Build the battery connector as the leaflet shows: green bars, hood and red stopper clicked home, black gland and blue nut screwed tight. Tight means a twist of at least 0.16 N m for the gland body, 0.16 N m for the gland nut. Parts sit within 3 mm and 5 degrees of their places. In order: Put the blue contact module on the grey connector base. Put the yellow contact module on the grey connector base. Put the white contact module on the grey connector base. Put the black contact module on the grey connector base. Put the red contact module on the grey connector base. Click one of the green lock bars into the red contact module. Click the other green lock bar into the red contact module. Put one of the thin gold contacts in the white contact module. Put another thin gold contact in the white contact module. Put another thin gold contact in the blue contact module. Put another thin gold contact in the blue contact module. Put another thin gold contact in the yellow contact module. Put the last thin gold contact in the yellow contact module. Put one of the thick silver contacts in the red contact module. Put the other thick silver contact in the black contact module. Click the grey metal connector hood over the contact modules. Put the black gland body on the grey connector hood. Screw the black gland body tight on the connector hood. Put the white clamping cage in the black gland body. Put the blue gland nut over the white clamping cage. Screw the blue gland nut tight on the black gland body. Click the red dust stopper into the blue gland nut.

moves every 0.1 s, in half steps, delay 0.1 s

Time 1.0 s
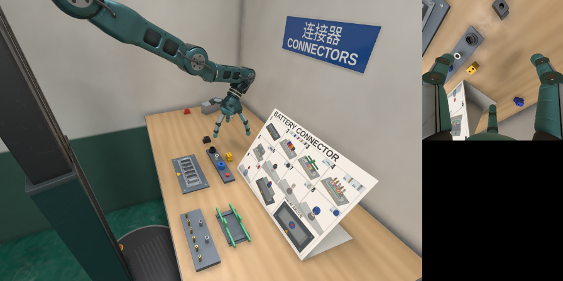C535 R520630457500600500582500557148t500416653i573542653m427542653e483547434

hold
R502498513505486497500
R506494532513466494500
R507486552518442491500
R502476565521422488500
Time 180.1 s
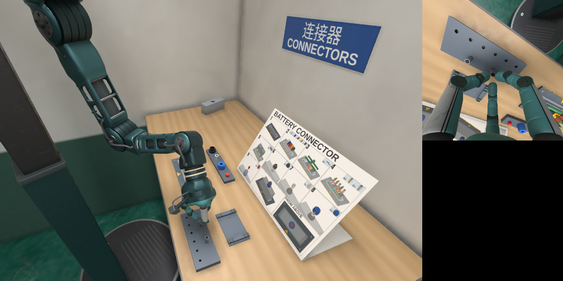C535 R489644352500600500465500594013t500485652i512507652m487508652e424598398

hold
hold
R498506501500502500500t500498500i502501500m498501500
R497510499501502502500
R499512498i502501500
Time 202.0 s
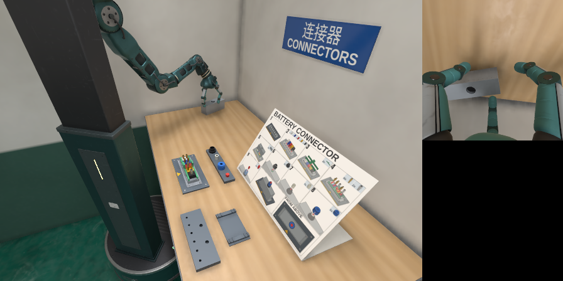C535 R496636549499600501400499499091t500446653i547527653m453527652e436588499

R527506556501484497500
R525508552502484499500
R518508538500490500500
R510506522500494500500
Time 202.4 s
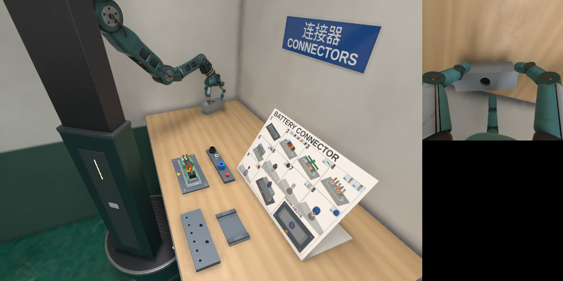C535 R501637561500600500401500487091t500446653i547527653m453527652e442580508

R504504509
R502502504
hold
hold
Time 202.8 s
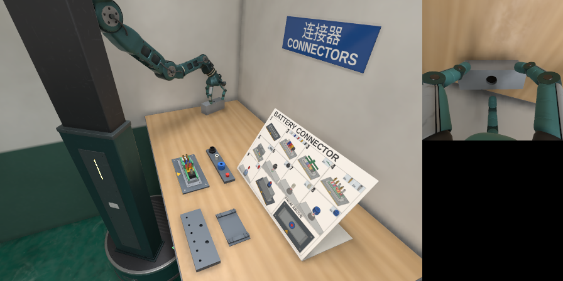C535 R503638564499600500401499484091t500446653i547527653m453527652e444577510

hold
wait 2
R501506502
R500510504499498498500
R500512504
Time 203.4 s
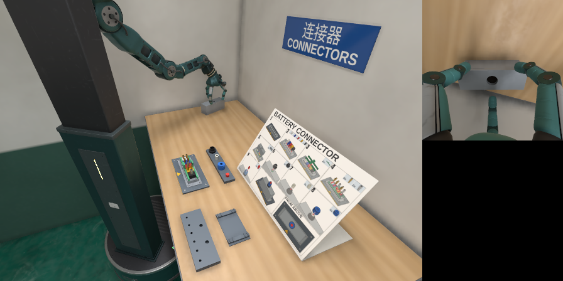C535 R503639564500600500401500484091t500446653i547527653m453527652e444577511

R498514501
R500526500
R499536498
R500528500
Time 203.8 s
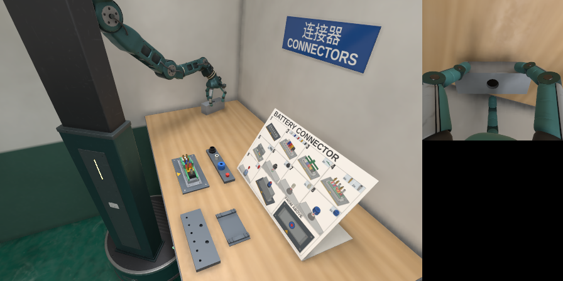C535 R503643565500600500401500483091t500446653i547527653m453527652e444576511

R500516500
R501504502502500499500
hold
hold
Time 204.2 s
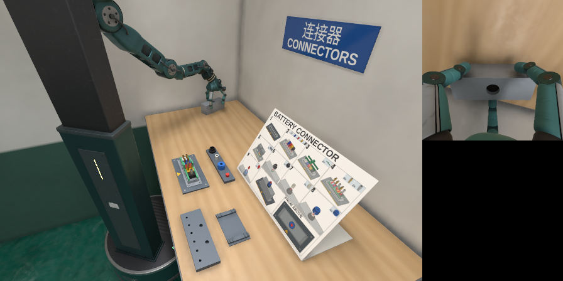C535 R503646565501600500401501483091t500446653i547527653m453527652e444575512

hold
Rt500508500i494496500m508495500
Rm511494500
Rm510494500
Rm507496500
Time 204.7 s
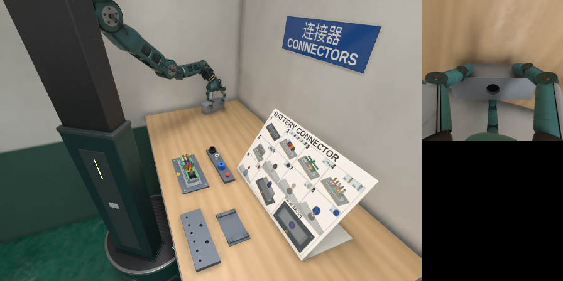C535 R503646565500600500401501483078t500452653i542524653m460523653e444576512

Rm509495500
Ri499499500m511494499
Rt500502499i498499499m512493498
Rt500503499i497498499m513493497
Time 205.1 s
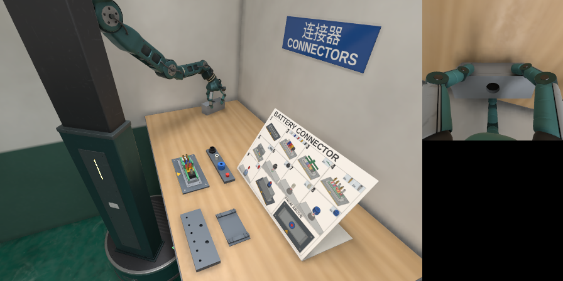C535 R503646565501600500401501483075t500453653i541524653m463521653e444576512

Rt500505499i496498499
Ri495497499
Rt500506499
hold
R498498501
R498484501
R498470496500502500500
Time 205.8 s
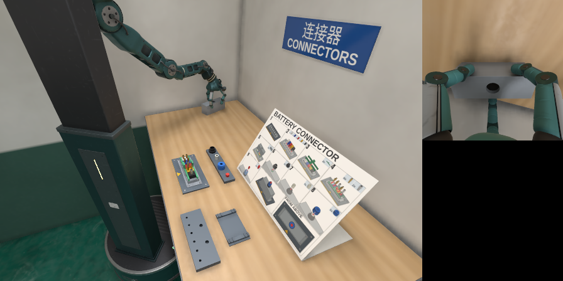C535 R503646565500600500401500483074t500453652i541524652m463521653e444576512

R496458478500508500500
R490456451500518500500
R484458415500530500500
R477464387500542500500
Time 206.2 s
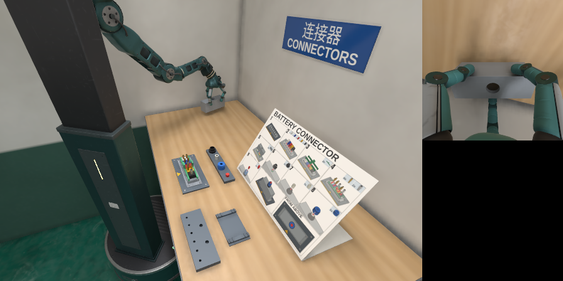C535 R502639560501600500401501489074t500453652i541524652m463521653e442580507

R474472371500548500500
R473478369498550501500
R472484367499548503500
R472486367499548503500
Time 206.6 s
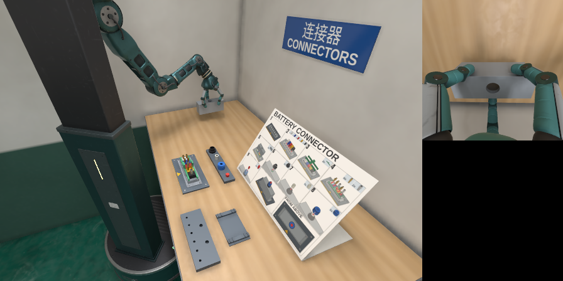C535 R497633535501600500402501521074t500454652i541523652m463521653e434591493

R474488366498550501500
R474488366498550501500
R474490366498550501500
R474490366498550501500
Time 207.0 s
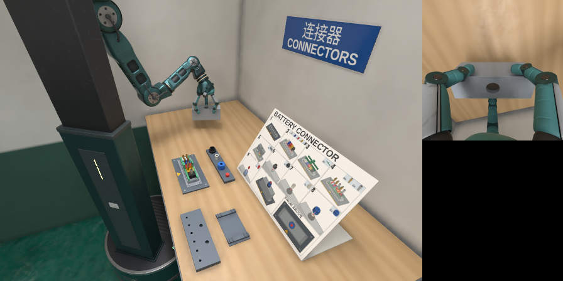C535 R491631508500600501416500554074t500454652i541524652m463521653e426597480

R474492366498550501500
R474494366498550501500
R474494366498550501500
R474494366497548499500
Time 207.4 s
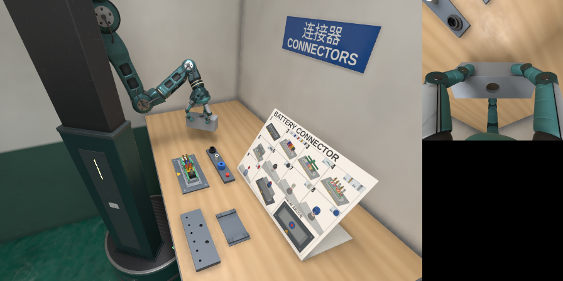C535 R485629480500600501440499580074t500454652i541523652m463521653e419600470

R474496366497548499500
R474498366498550501500
R474498366498550501500
R474498366496550502500
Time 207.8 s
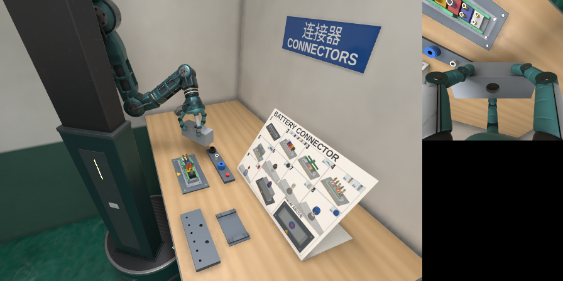C535 R479629453500600501471499596074t500454652i541523652m463521653e415601465

R474500366496548502500
R476500370497548499500
R481502399497536499500
R488502433497524499500
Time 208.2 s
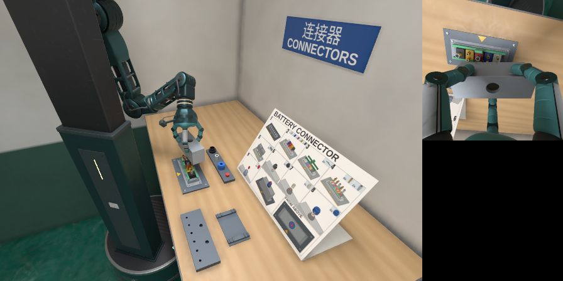C535 R473629426500600501505499600074t500454652i541523652m463521653e418601460

R494504465498512501500
R499502483498506501500
hold
hold
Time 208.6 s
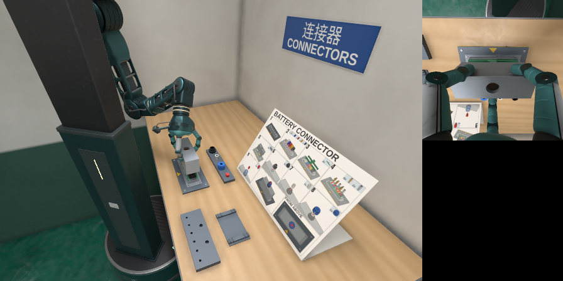C535 R471630416500600500517499599074t500454652i541523652m463521653e420600458

hold
hold
hold
R496510502499502498500
R495522504500502496500
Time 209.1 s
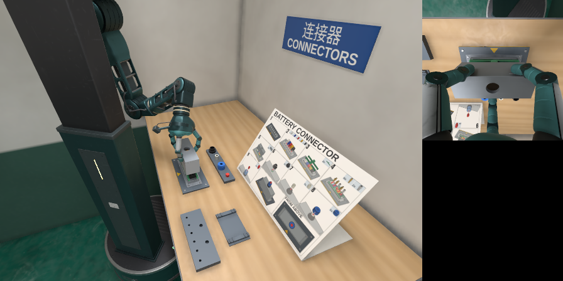C535 R471630416500600500517500598074t500454652i541523652m463521653e420600458

R497530504
R498530501
R500526500
R500522500
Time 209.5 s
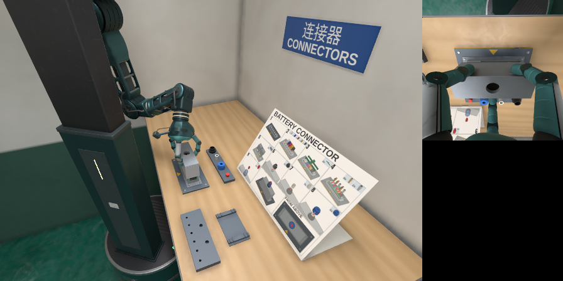C535 R471636417502600500518500598074t500454652i541523652m463521653e417601459

R500520500
R500520500
R498518501
R498518501
